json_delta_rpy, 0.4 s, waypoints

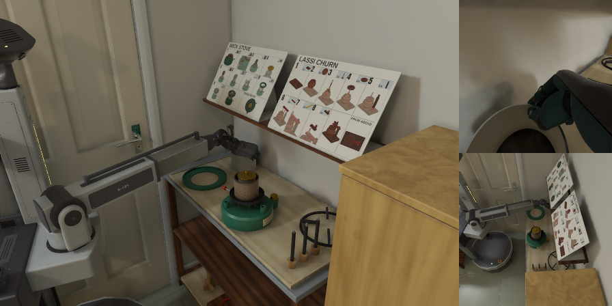R 895 327 94, 50 44 -74, 72 -69 8, 0, tips 15 41 121, 22 54 121, 5 53 122, -8 29 70, -17 31 62. Base. Camera 291 -1097 845, 28 86 -43, 95 -33 -3

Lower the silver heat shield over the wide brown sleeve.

{"arm": {"position": {"x": 0.8, "y": 0.6, "z": 8.7}, "rotation": {"roll": -0.1, "pitch": -0.4, "yaw": 0.0}, "thumb": {"thumb_x": 1.8, "thumb_y": 18.0, "thumb_z": -8.1}, "index": {"index_x": -1.5, "index_y": -10.4, "index_z": -3.2}, "middle": {"middle_x": -0.3, "middle_y": -9.3, "middle_z": -4.5}, "ring": {"ring_x": 0.1, "ring_y": -0.3, "ring_z": -5.1}, "little": {"little_x": 1.0, "little_y": 0.0, "little_z": -4.0}}, "base": {"forward": 0.6, "left": 0.2, "turn_left": 0.0}}
